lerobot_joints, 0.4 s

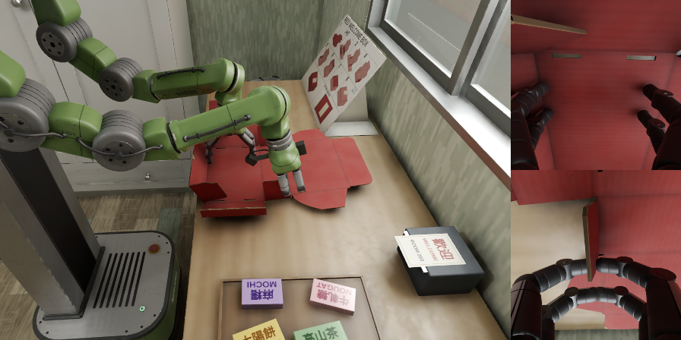R joints -10 13 37 54 144 106 67, 639 -115 49, 29 0 -96, 1 100 1, 0, tips 18 -8 130, 18 7 131, -18 6 129, -18 -5 129. L joints -17 -9 49 63 48 -132 -115, 478 73 16, 0 -1 -100, 100 -1 0, 111, tips 18 63 147, 18 -64 146, -18 -63 147, -18 63 146. Torso joints 650. Base. Camera 500 -739 646, 5 76 -65, 100 -6 0
{"right_j1.pos": -9.7, "right_j2.pos": 12.9, "right_j3.pos": 36.7, "right_j4.pos": 54.5, "right_j5.pos": 143.8, "right_j6.pos": 105.8, "right_j7.pos": 66.6, "right_grip.pos": 0, "right_thumb_x.pos": 18.4, "right_thumb_y.pos": -7.8, "right_thumb_z.pos": 129.8, "right_index_x.pos": 18.4, "right_index_y.pos": 6.9, "right_index_z.pos": 130.9, "right_middle_x.pos": -18.4, "right_middle_y.pos": 5.5, "right_middle_z.pos": 129.5, "right_ring_x.pos": -18.4, "right_ring_y.pos": -5.0, "right_ring_z.pos": 129.1, "left_j1.pos": -17.0, "left_j2.pos": -8.6, "left_j3.pos": 49.5, "left_j4.pos": 63.4, "left_j5.pos": 48.4, "left_j6.pos": -131.5, "left_j7.pos": -115.4, "left_grip.pos": 88, "left_thumb_x.pos": 18.1, "left_thumb_y.pos": 63.1, "left_thumb_z.pos": 146.5, "left_index_x.pos": 18.4, "left_index_y.pos": -63.7, "left_index_z.pos": 146.4, "left_middle_x.pos": -18.4, "left_middle_y.pos": -63.1, "left_middle_z.pos": 146.6, "left_ring_x.pos": -18.4, "left_ring_y.pos": 62.9, "left_ring_z.pos": 146.4, "t1.pos": 650.2, "forward.pos": 0.0, "left.pos": 0.0, "turn_left.pos": 0.0}

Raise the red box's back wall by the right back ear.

{"right_j1.pos": -11.1, "right_j2.pos": 1.8, "right_j3.pos": 42.7, "right_j4.pos": 65.4, "right_j5.pos": 141.6, "right_j6.pos": 107.8, "right_j7.pos": 66.4, "right_grip.pos": 0, "right_thumb_x.pos": 18.4, "right_thumb_y.pos": 0.5, "right_thumb_z.pos": 123.9, "right_index_x.pos": 18.4, "right_index_y.pos": -8.7, "right_index_z.pos": 120.4, "right_middle_x.pos": -18.4, "right_middle_y.pos": -8.7, "right_middle_z.pos": 120.3, "right_ring_x.pos": -18.4, "right_ring_y.pos": 8.5, "right_ring_z.pos": 120.9, "left_j1.pos": -17.3, "left_j2.pos": -9.1, "left_j3.pos": 46.6, "left_j4.pos": 64.4, "left_j5.pos": 45.5, "left_j6.pos": -127.9, "left_j7.pos": -117.6, "left_grip.pos": 76, "left_thumb_x.pos": 19.0, "left_thumb_y.pos": 63.1, "left_thumb_z.pos": 146.5, "left_index_x.pos": 18.4, "left_index_y.pos": -48.5, "left_index_z.pos": 149.4, "left_middle_x.pos": -18.4, "left_middle_y.pos": -57.5, "left_middle_z.pos": 147.5, "left_ring_x.pos": -18.4, "left_ring_y.pos": 44.9, "left_ring_z.pos": 149.9, "t1.pos": 648.9, "forward.pos": 0.0, "left.pos": 0.0, "turn_left.pos": 0.0}
